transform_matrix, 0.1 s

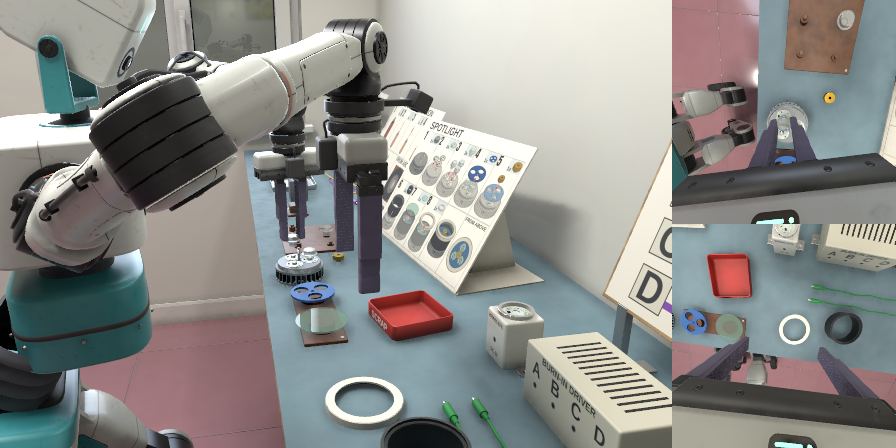R 379 -326 971, 0 0 -100, -20 -98 0, 128. L 430 104 867, 0 0 -100, 100 2 0, 23. Base. Camera 103 -953 1243, 35 88 -31, 93 -38 -2
right matrix: 0.981 -0.196 0.002 0.379 -0.196 -0.981 0.003 -0.326 0.001 -0.003 -1.000 0.971; gripper: 0.128
left matrix: -0.018 1.000 -0.002 0.430 1.000 0.018 -0.002 0.104 -0.002 -0.002 -1.000 0.867; gripper: 0.023
base: 0.000 0.000 0.000

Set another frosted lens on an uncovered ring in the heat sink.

left matrix: -0.017 1.000 -0.001 0.430 1.000 0.017 -0.003 0.103 -0.003 -0.001 -1.000 0.854; gripper: 0.018
